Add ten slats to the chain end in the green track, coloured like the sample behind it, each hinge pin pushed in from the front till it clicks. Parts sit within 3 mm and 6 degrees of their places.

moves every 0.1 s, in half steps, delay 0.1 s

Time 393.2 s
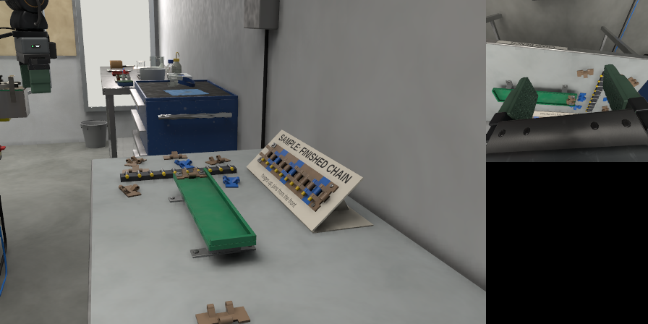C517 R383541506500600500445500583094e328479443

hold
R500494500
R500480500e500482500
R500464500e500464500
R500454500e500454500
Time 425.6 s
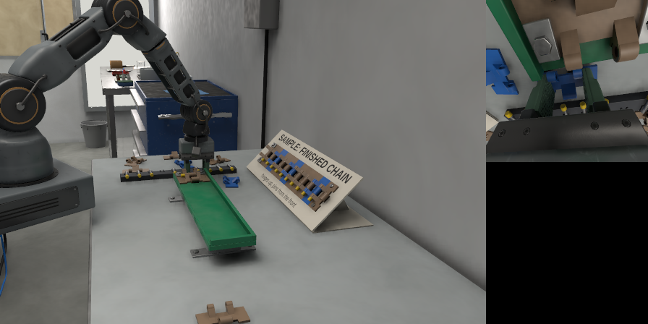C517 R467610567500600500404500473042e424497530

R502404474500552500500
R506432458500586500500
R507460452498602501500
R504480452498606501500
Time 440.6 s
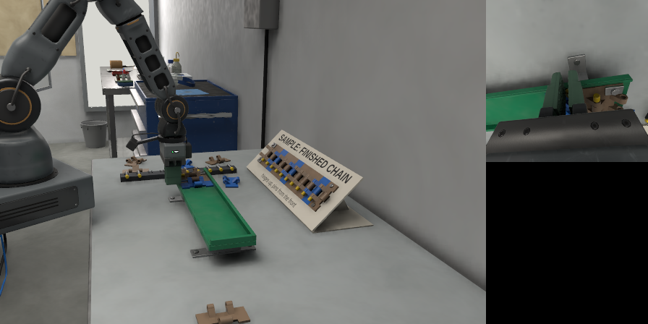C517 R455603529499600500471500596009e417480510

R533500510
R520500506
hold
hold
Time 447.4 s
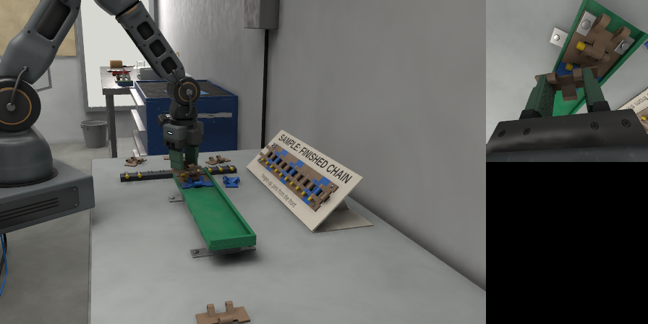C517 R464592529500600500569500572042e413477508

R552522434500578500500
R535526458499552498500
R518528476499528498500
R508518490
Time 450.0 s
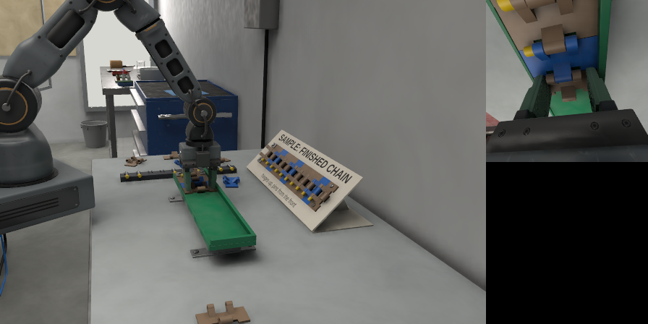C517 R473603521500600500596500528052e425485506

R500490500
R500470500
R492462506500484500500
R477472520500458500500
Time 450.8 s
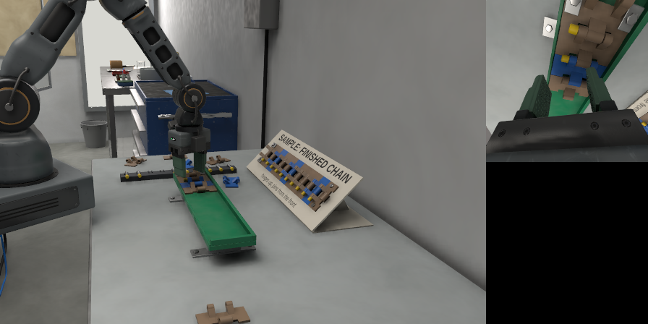C517 R465595529500600500567500574048e417479507

R447496550501398502500
R447500550501398502500
R447502550500398500500
R448502549500398500500
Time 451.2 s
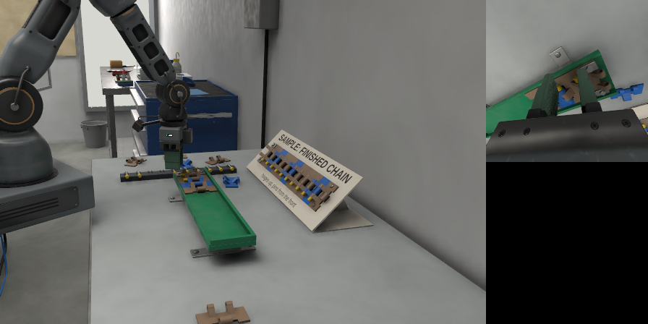C517 R454595539500600500499500600030e411477511

R448504549501398502500
R447506550501398502500
R447508550501398502500
R447510550500398500500
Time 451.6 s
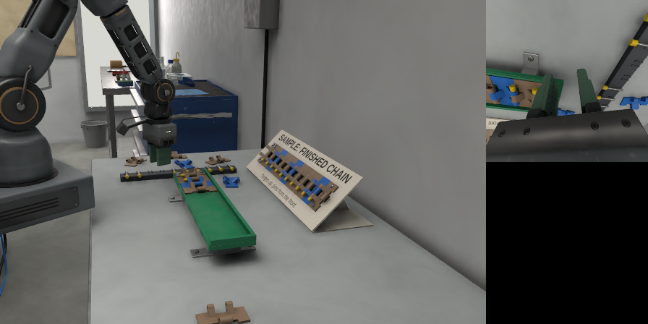C517 R442595550500600500430500572030e406476516

R448516549500400500500
R448520549501402502500
R452526544501410502500
R459534536500422500500
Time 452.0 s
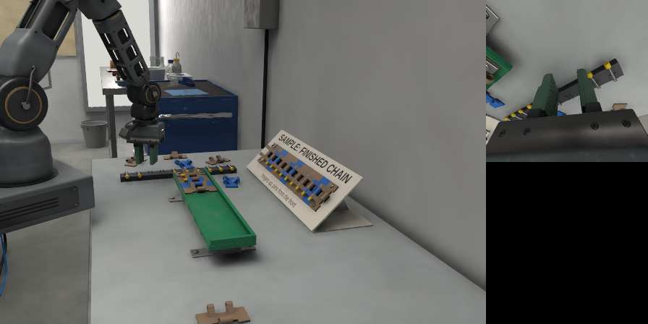C517 R431599560500600500400500507030e403478523

R470536527500444500500
R484534515501468502500
R494524506501486502500
R499512503
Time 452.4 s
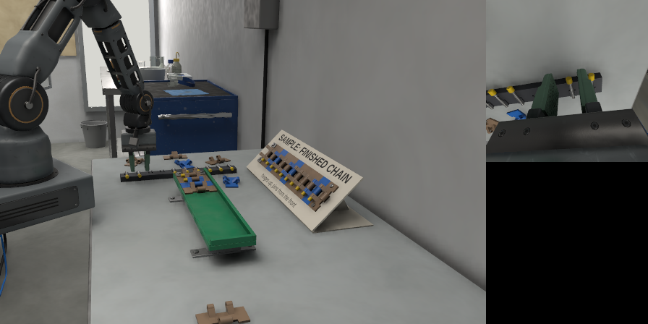C517 R426606565500600500404500471030e403482530

hold
hold
hold
R500516500500502500494
R500532500502502499492
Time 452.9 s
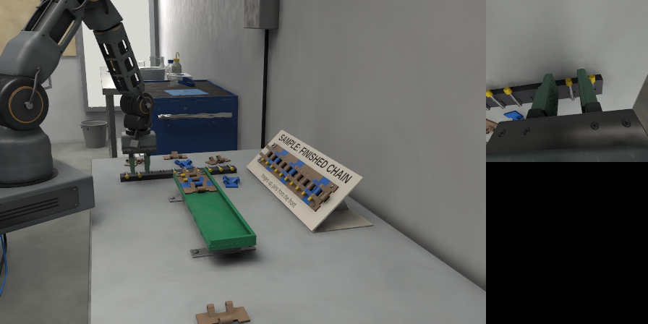C517 R426607565500600500404500471030e403483531

R500530500
R500516500500500500475
hold
hold
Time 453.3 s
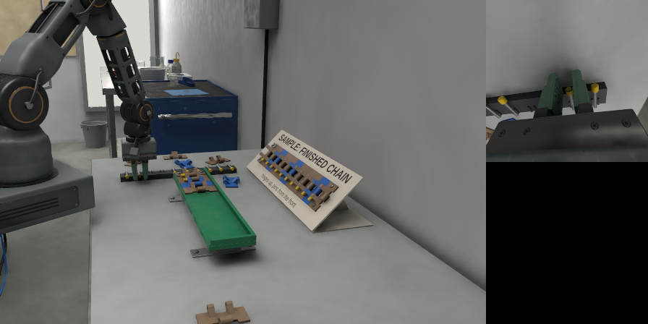C517 R426612565500600500404500471013e406486534

hold
hold
R500490500
R502480496500502500500
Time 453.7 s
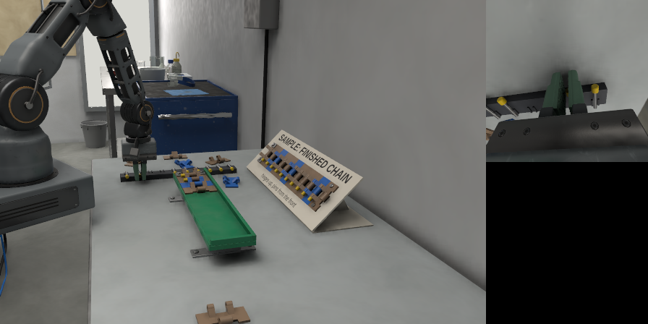C517 R426612565500600500404500471009e406486535

R509470477500520500500
R519466452500544500500
R530460422500570500500
R538458401498588501500
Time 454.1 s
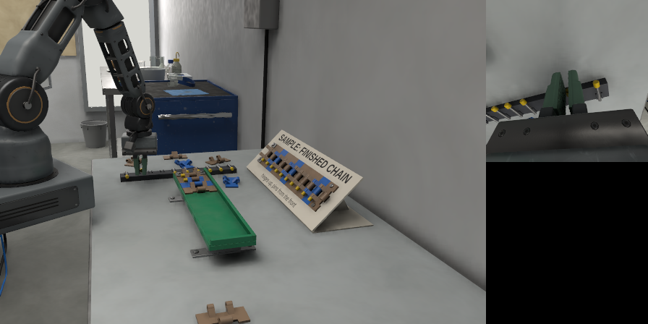C517 R428606558500600501400500493009e405482529

R541460391498598501500
R544466389497602499500
R547476390497602499500
R549486393497600499500
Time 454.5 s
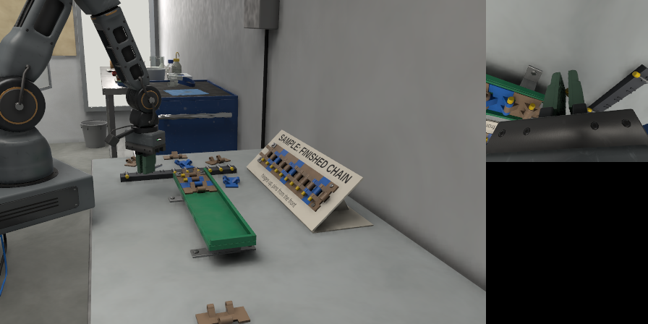C517 R437598536500600500420500561009e405474513

R549502408500588500500
R547518426500570500500
R539526457497544499500
R529526486497520499500
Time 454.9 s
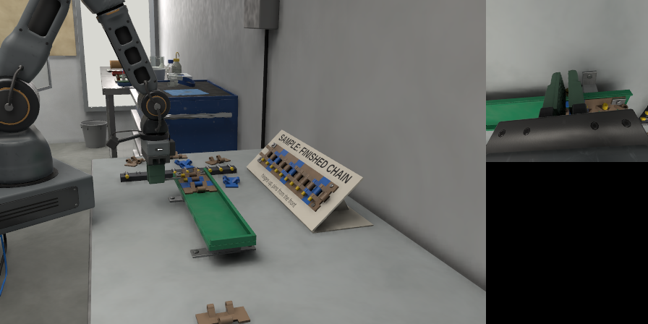C517 R447599518500600501467499595009e409474504

R520518501
R511508502
R508500502
R508500502
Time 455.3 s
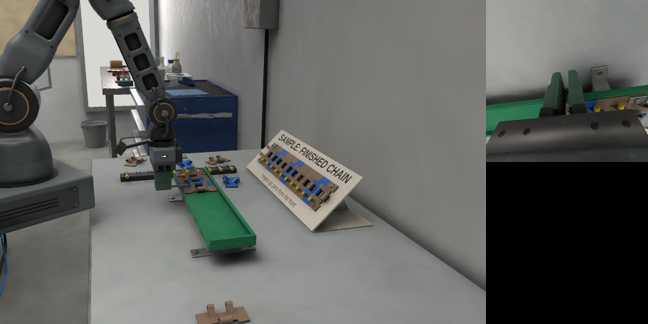C517 R451602518500600500472500596009e414477504

R509500503
R509500503
R509500503
R509500503
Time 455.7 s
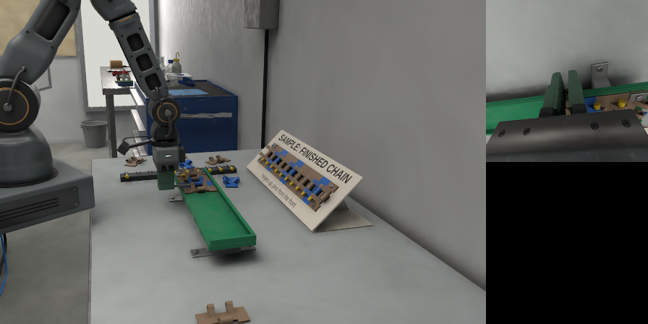C517 R452602518500600500472500596009e415477504

hold
hold
hold
R507500503
R515500505
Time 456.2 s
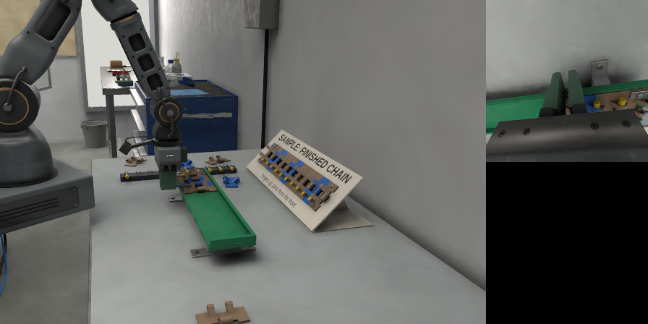C517 R453602519500600500472500596009e416478505

R522500507
R527500508
R531500511
R533500510
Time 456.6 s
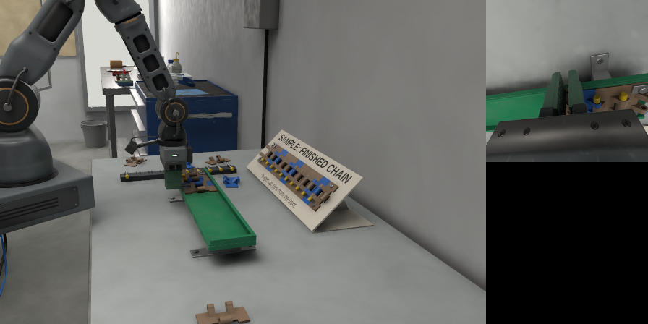C517 R457602520500600500472500596009e418479505

R535498510
R533498510
hold
R515500505
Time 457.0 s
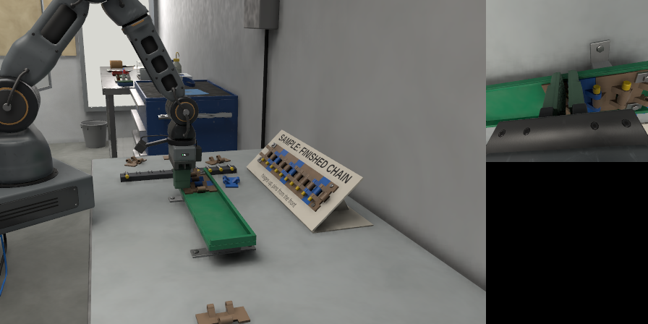C517 R462602521498600499472500596009e420481506

hold
R512500504
R508500502
R503500501502500496510
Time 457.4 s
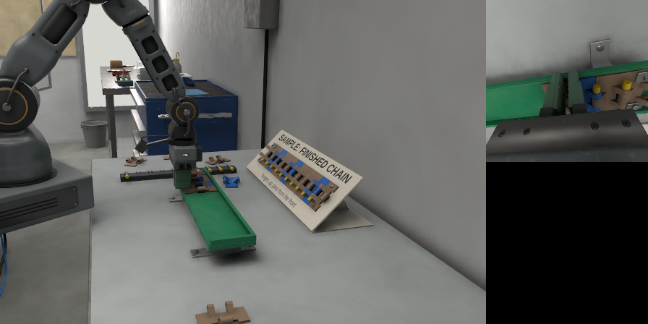C517 R462602521498600499472500596009e420481506

R500500500502500496509
R500498500501500497500
hold
hold
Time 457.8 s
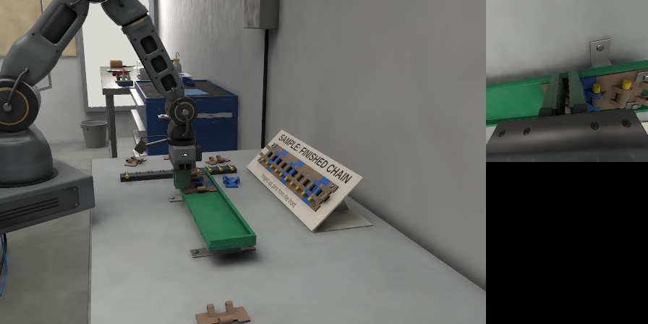C517 R462602521500600500471500596015e420481506

hold
R500498500500500500515
R500490500
R500480500
R500484500
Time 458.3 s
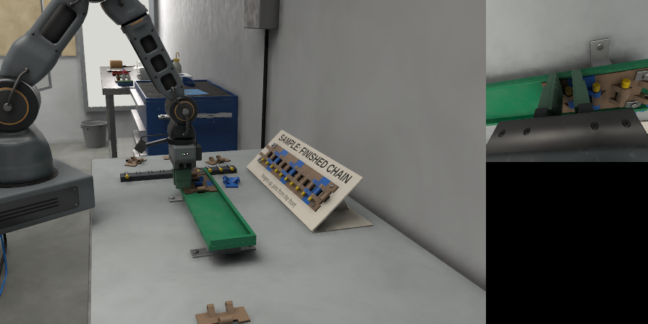C517 R462601521500600500471500596018e419480506

R500494500
hold
hold
hold
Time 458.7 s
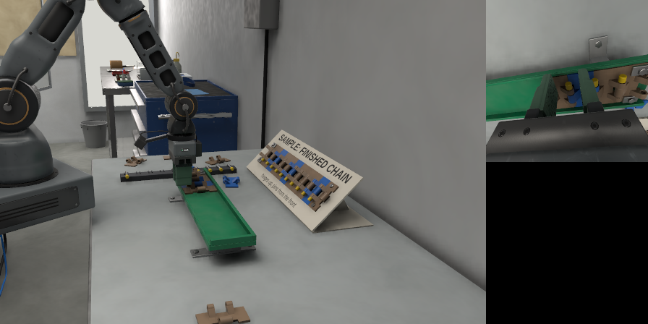C517 R462599521500600500471500596033e418479505

hold
R504486488500506500530
R508474468500512500500
R518472433500526500500
R526478401500538500500
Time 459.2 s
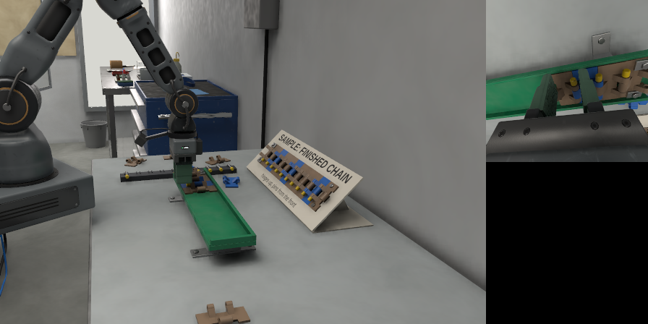C517 R463596518500600500476500597037e416478503

R533484383500544500500
R532490378500546500500
R533496375498548501500
R534498374498550501500
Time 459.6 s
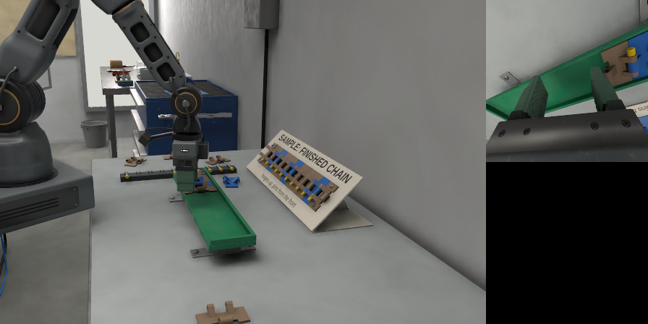C517 R469593496500600501506499600063e417477492

R534502374497550499500
R533504375499548498500
R533506375500548500500
R534508374498548501500
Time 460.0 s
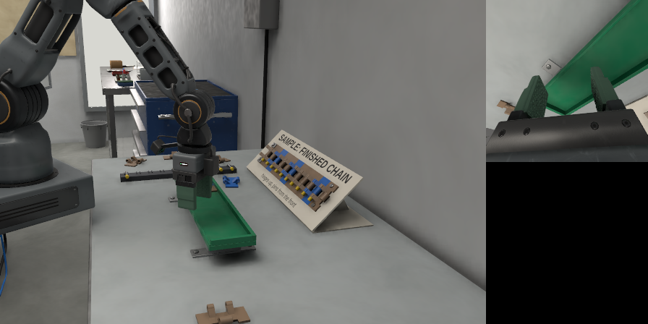C517 R476593469500600501541499591063e421480481

R534510374497548499500
R533512375497548499500
R533516375498548501500
R533522375500548500500
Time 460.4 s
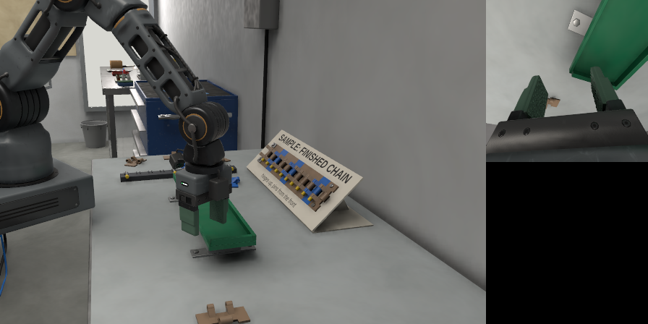C517 R483595443500600500570500572063e426488468

R533528380499546498500
R530534386497544499500
R525540404497538499500
R521544426499530498500
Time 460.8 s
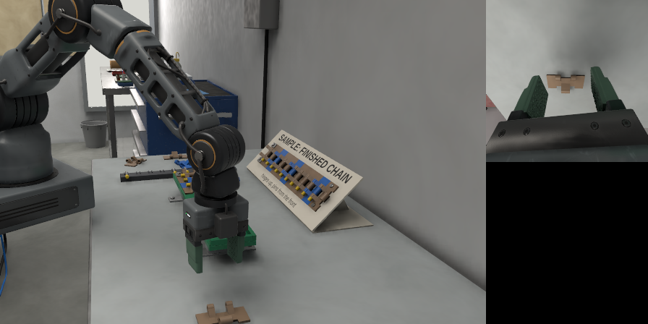C517 R490600418500600501590500544063e432501455

R514540455499518498500
R508534480
R504520495498502501500
hold
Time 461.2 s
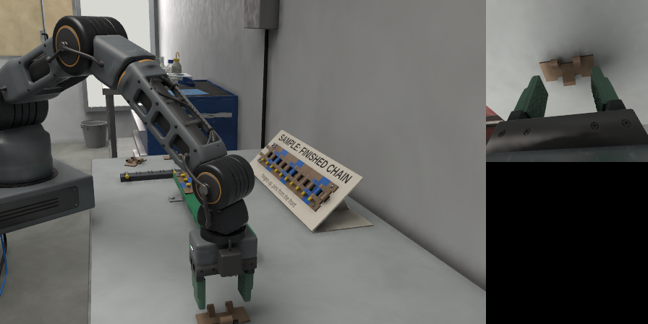C517 R493608407500600500595500530063e435513448

hold
hold
R499516503499502498494
R498528504501502497490
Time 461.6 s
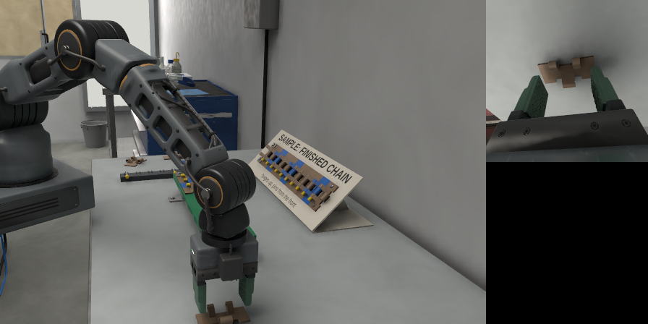C517 R493609407500600500595500530063e435513448

R498528504502502499500
R500518500500502500460
R500510500500500500460
R501504502500500500460
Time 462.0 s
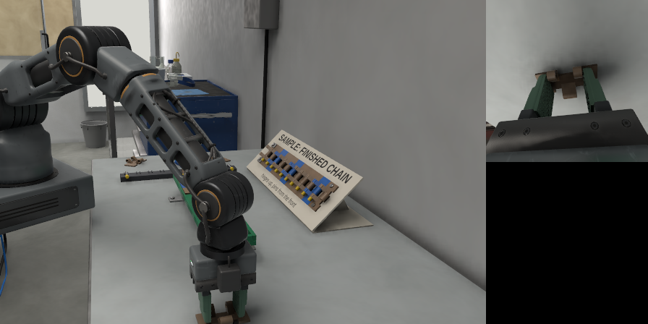C517 R492615407500600500596500529042e436516447

R500502500500500500490
R501500502500500500490
R498482504500500500490
R497460514
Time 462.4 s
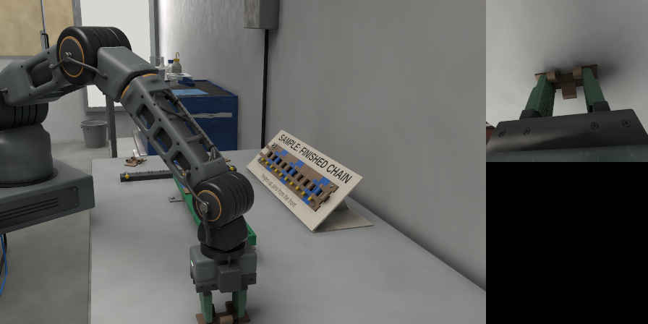C517 R492614407500600500596500529042e436516447

R493436540
R490428572
R486434598
R482448615
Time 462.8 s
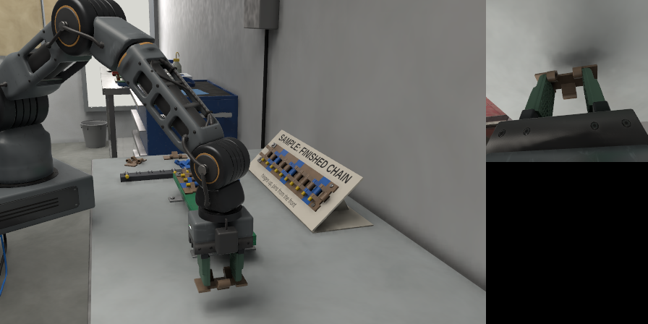C517 R491601418501600500596499529042e433504453

R482462622
R482472625
R480480626
R479486629
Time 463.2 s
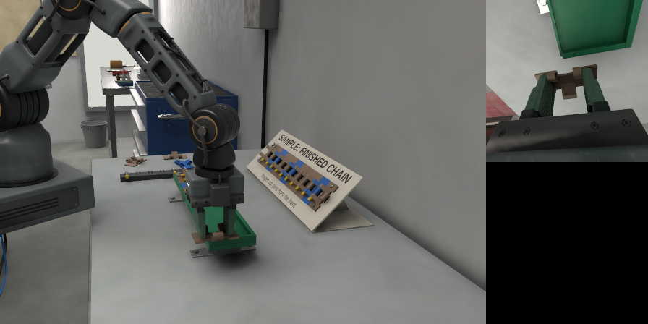C517 R487594444501600500596499529042e428490467

R479490629
R479494629
R479498629
R479500629
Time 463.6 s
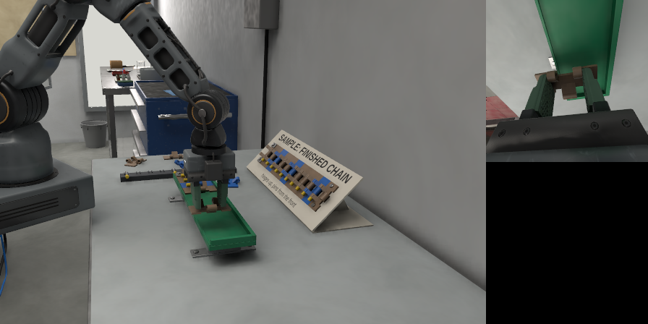C517 R482592470501600500596500529042e424482480

R481506627
R482512622
R484516606
R488520587
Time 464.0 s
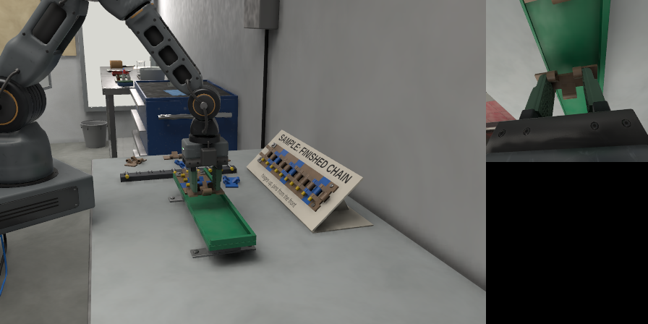C517 R478593496501600500596500529042e422480492

R491524556
R495526529
R498516511
hold
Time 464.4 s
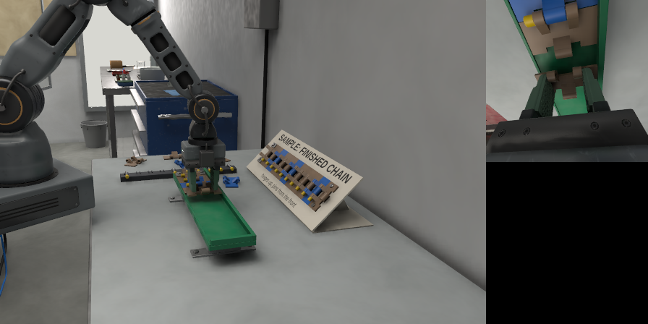C517 R477598507500600500596500529042e424482498

hold
hold
R501506502498502501500
R502512503
R503512505
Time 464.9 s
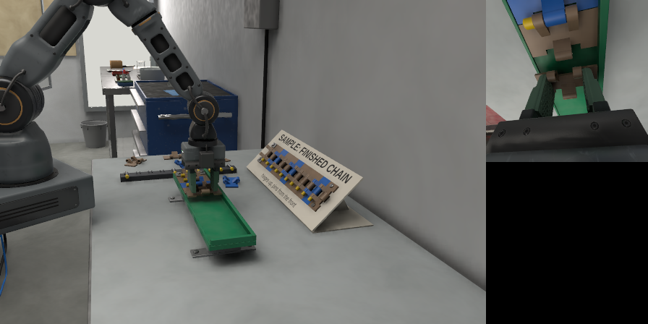C517 R477599507500600500596500528042e425483498

R504508507
R501508509
R498508511
R497506514
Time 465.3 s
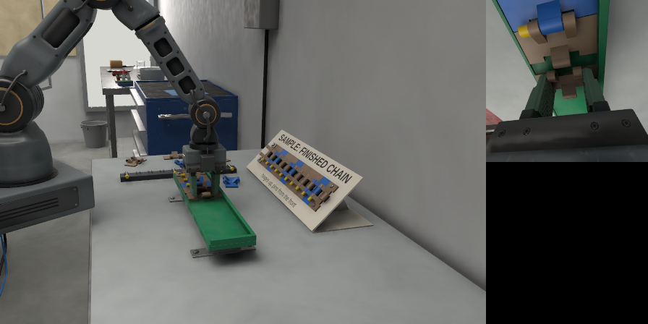C517 R477601508500600500596500528042e426484499

R495504515
R496502512
R498502508
hold
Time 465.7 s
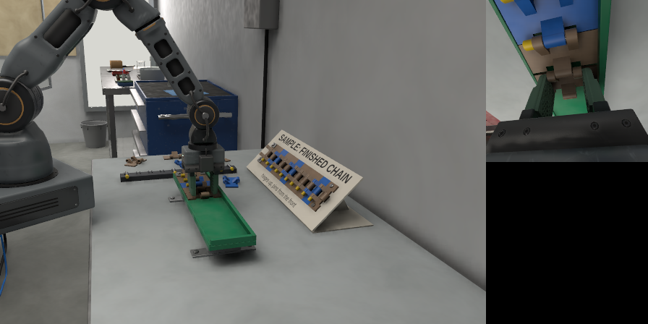C517 R476602511500600500596500528042e426484501

hold
R501502502
hold
R501502502501500502511
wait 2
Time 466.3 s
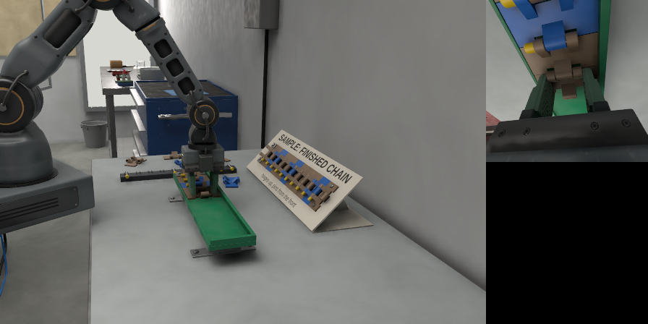C517 R476602511500600500596500528042e426484501

hold
hold
hold
R500496500
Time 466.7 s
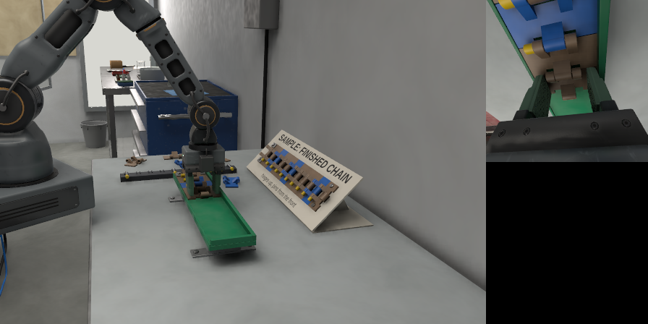C517 R476602512500600500596500528053e427485501

R500480500
R497464502500494500500
R481466515500472500500
R463480531500446500478
